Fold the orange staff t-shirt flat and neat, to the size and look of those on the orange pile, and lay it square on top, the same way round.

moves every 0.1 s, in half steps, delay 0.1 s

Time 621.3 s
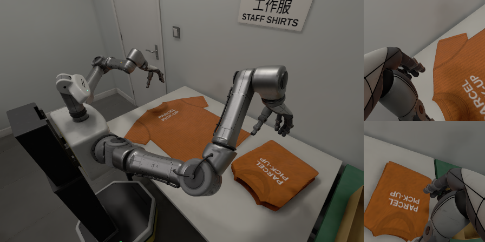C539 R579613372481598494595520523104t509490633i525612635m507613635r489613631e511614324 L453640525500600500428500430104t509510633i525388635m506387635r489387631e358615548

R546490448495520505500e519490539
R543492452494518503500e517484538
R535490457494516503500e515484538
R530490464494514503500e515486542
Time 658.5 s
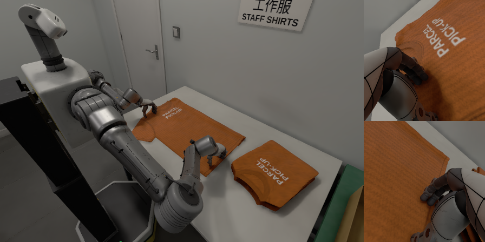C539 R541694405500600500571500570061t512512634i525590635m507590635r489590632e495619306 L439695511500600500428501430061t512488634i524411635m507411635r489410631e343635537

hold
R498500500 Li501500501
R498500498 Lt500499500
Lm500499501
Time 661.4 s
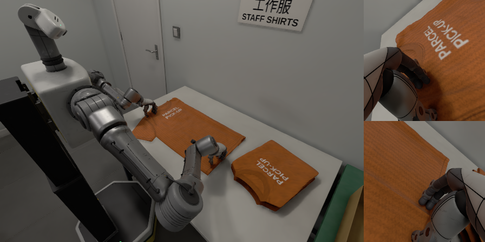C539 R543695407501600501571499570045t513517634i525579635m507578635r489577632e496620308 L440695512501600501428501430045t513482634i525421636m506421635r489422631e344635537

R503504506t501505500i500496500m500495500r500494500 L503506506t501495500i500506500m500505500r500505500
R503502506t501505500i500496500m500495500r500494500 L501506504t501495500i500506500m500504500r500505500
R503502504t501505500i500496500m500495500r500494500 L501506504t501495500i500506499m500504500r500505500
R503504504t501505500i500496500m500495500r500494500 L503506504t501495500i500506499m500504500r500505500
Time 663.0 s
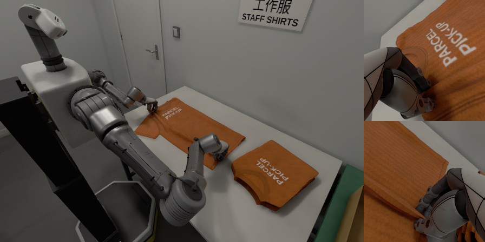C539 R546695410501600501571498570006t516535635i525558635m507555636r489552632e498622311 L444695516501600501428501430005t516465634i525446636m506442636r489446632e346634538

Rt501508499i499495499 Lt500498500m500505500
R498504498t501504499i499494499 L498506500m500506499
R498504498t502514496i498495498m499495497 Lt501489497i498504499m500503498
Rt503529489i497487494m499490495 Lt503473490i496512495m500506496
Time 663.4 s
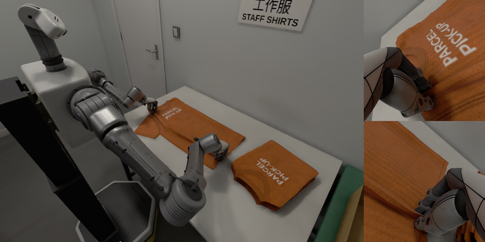C539 R547695410501600501571498570002t516536636i525555636m507554637r489552632e498622311 L444695516501600501428501430002t516465635i526447635m506446636r489449632e346634538

Rt506542480i495481490m498486492 Lt505460481i494519490m499510493
Rt506544477i495479489m498485492 Lt506457478i494522488m499512493
Rt506544477 L498504500t506458479
Rt506543478 Lt506458479i494522489
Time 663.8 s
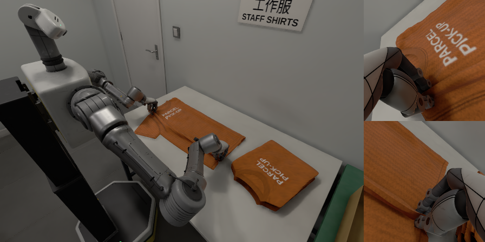C539 R547695410501600501571498570000t516539635i525553635m507554637r489551632e498622311 L444695516501600501428501430001t516462634i525446635m507445635r489448632e346634538

Rt506543477 Lt506458479
Rt506543477 Lt506458478i494523488
Rt506543477 Lt506457479i494524488
Rt506543478 Lt506457479
R500502500t506543478 Lt506457479
R503498504t506543477 L501498504t506457478m497514493
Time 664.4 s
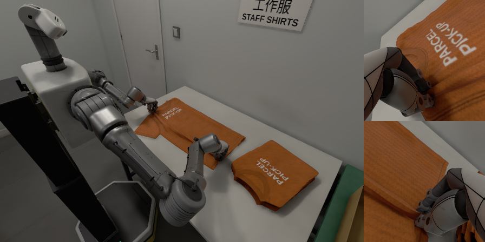C539 R546695410501600501571498570000t517539635i524553635m507554637r489551632e498622311 L444695516501600501428501430000t516462635i525446636m509444635r489448632e346634538

R507492507t506543477 L505492507t506457478
R510486509t506543478 L508488511t506457478
R510482510t506543478 L510484510t506457478
R510478512t506542478 L510480512t506457478
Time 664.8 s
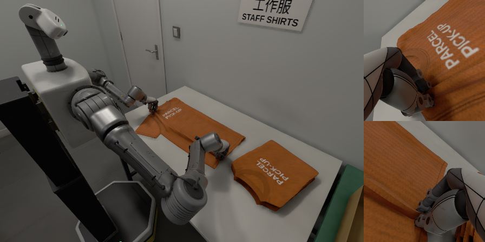C539 R548694412501600501571498570000t517540635i524553635m507554637r489551632e499622312 L446694517501600501428501430000t516462635i525446636m504445636r489449632e347633538

R510478512t506542478 L511478514t506457478
R513476514t506542478 L513478516t506457478
R515476516t506542478 L513478516t506457478
R515476516t506542478 L515476516502498498500t506457478
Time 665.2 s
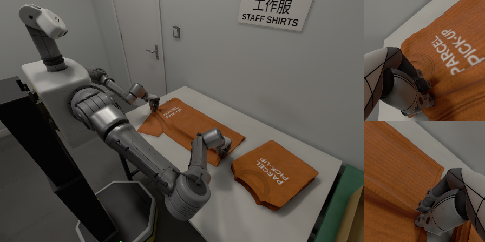C539 R551690414501600501571498570000t517540635i524554635m507555637r489551632e502620314 L448690520501600501428501430000t516462635i525446636m504445636r489449632e349631540

R515474516t506542478 L515474516t506457478
R515472518t506542478 L515474518t506457478
R517470517t506542478 L516472520t506457478e516476511
R518470519t506542478 L518472519t506457478
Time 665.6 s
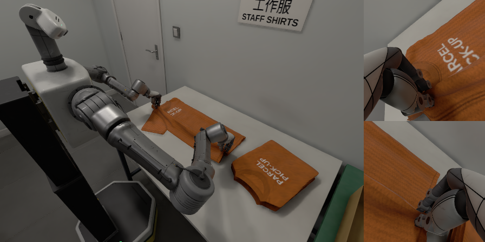C539 R554685418501600501571498570000t517540635i524554635m507555637r489551632e505618317 L452685523501600501429502430000t516462635i525446636m504445636r489449632e351628541

R518470519t506542478i495478489 L518472519t506457478
R518468519t506542478 L518470519t506457478
R519468519t506542478 L518468521t506457478
R522466521t506543478 L518466523t506457478
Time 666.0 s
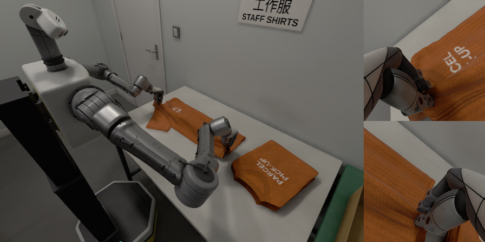C539 R559679422501600501571498570000t517540635i524553635m507555637r489551632e508615321 L456679527501600501429502430000t516462635i525446636m504445636r489449632e354624543

R520466521502500498500t506543478 L520468523t506457478
R520466521t506543478 L520468523t506457478
R520466521t506543478 L520466521t506457478
R522464523t506543478 L520466523t506457478e518472509
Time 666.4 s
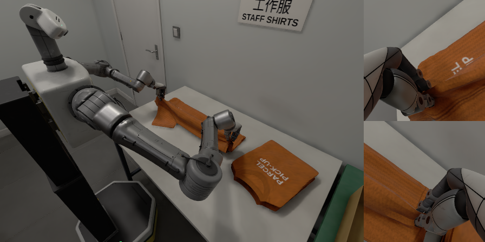C539 R563673426502600502571497570000t517540635i524553635m507555637r489551632e511613325 L461673532501600501429502430000t516462635i525446636m504445636r489449632e357619544

R520466523t506543477 L520466523t506457478
R520466523t506543477 L520466523t506457478
R520466521t506543477 L520466523t506457478
R520464521t506543477 L520466523502500498500t506457478
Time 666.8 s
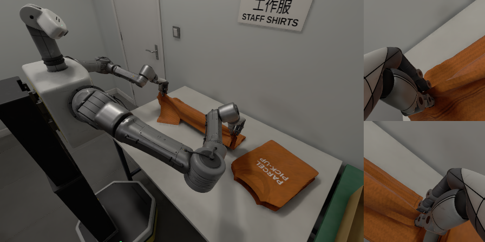C539 R568666431502600502571497570000t517540635i524554635m507555637r489551632e514611330 L465666537501600501429502430000t516462635i525446636m504445636r489449632e360614546

R522464521t506543477 L520466521t506457478
R520466521t506543477 L518466521t506457478
R520466521t506543477 L520466523t506457478
R520466521t506543477 L518468523t506457478
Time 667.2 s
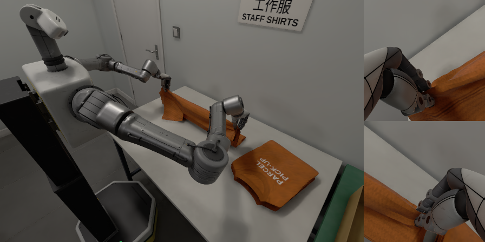C539 R573660435502600502571497570000t517540635i524554635m507555637r489551632e517609335 L470660541502600502429503430000t516462635i525446636m504445636r489449632e364610547

R520466521t506543477 L518468521t506457478
R520468521t506543477 L518470519t506457478
R518468519t506543477 L518470519t506457478
R517468517t506543477 L518470519t506457478e518478501
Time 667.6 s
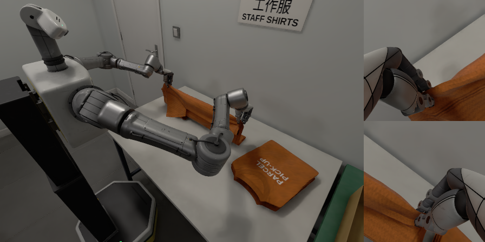C539 R578654440502600502571497570000t517540635i524554635m507555637r489551632e520608340 L474654546502600502429503430000t516462635i525446636m504445636r489449632e367607547

R517470517t506543477 L516470520t506457478e518476501
R515470518t506543477 L515472518t506457478
R515474518t506543477 L515474516t506457478
R515474516t506543477 L515474516t506457478
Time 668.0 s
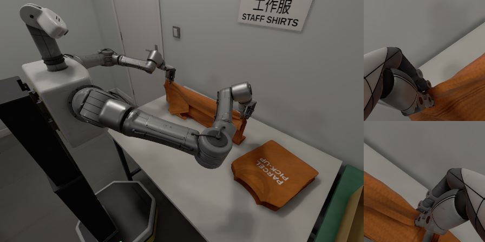C539 R582648444502600502571497570000t517540635i524554635m507555637r489551632e522605346 L478648550502600502429503430000t516462635i525446636m504445636r489449632e370602548

R515474514t506543477 L513476516t506457478
R512476512t506543477 L511476516t506457478
R511476514502500498500t506543477 L509478515502500498500t506457478
R508478513t506543477 L508480513t506457478
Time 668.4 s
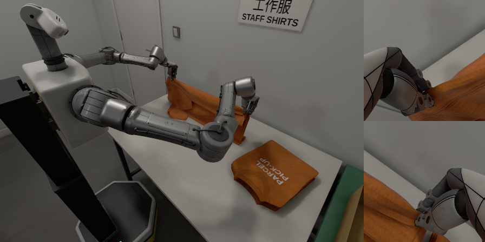C539 R585643447502600502571497570000t517540635i524554635m507555637r489551632e523604350 L482643553502600502429503430000t516462635i525446636m504445636r489449632e373600547

R508478511t506543477 L508482511t506457478
R508482509t506543477 L508482511t506457478
R508484509t506543477 L508484509t506457478
Rt506543477 L503488506t506457478
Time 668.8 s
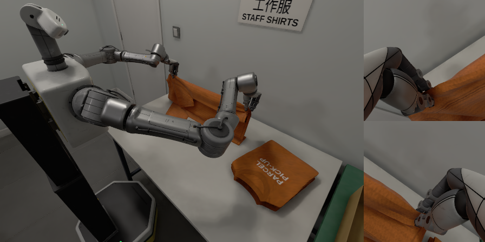C539 R588640449502600503571496570000t517540635i524554635m507555637r489551632e524603353 L484640556503600503429504430000t516462635i525446636m504445636r489449632e375598547

R498494502t506543477 Lt506457478
Rt506543477 Lt506457478
Rt506543477 Lt506457478
Rt506543477 Lt506457478
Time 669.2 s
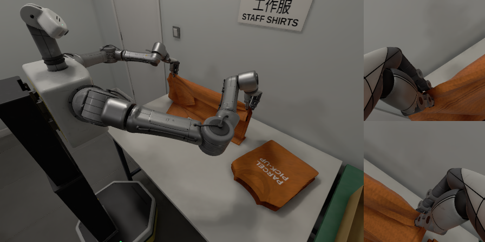C539 R589639450502600503571496570000t517540635i524554635m507555637r489551632e524602355 L485639557503600503429504430000t516462635i525446636m504445636r489449632e376597547

Rt506543477 Lt506457478
Rt506543477 Lt506457478
Rt506543477 Lt506457478
Rt506543477 Lt506457478
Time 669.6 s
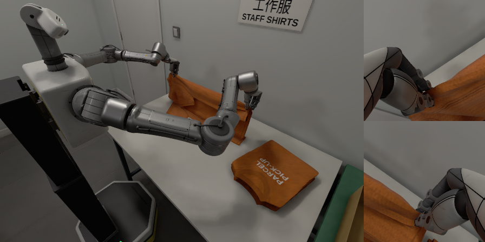C539 R589639450502600503571496570000t517540635i524554635m507555637r489551632e524602355 L485639557503600503429504430000t516462635i525446636m504445636r489449632e376597547

Rt506543477 Lt506457478
Rt506543477 Lt506457478
Rt506543477 Lt506457478
Rt506543477 Lt506457478
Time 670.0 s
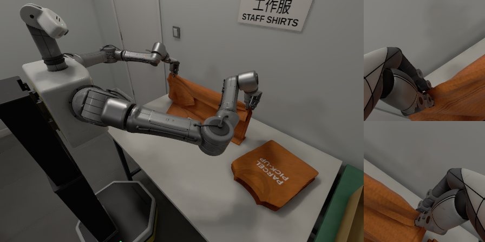C539 R589639450502600503571496570000t517540635i524554635m507555637r489551632e524602355 L485639557503600503429504430000t516462635i525446636m504445636r489449632e376597547

Rt506543477 Lt506457478
R493502495t506543477 L493504495t506457478
R488510490t506543477 L486512490t506457478
R483518485502500498500t506543477 L481520485502500498500t506457478
R479520483t506543477 L481522483t506457478
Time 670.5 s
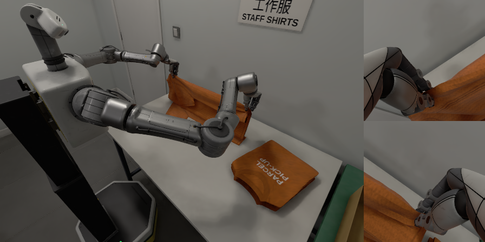C539 R587641449503600503571496570000t517540635i524554635m507555637r489551632e524603353 L484641555503600503429504430000t516462635i525446636m504445636r489449632e375598547

R479524481502500498500t506543477 L479524483502500498500t506457478
R479524481504500497500t506543477e491510473 L477524484502500498500t506457478
R476526480t506543477 L477526482504500497500t506457478e484516501
R476526478504500497500t506543477 L476528480t506457478
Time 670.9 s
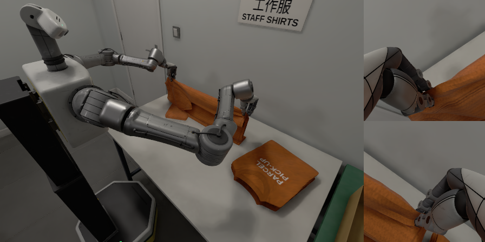C539 R584646445505600505571493570000t517540635i524554635m507555637r489551632e522605347 L480646552505600504429507430000t516462635i525446636m504445636r489449632e371602547

R476528480t506543477 L476530478502500498500t506457478
R476530478504500497500t506543477 L474530478502502498500t506457478
R474528478503500495500t506543477 L474532478504500497500t506457478
R474530476t506543478 L474532476504500497500t506457478
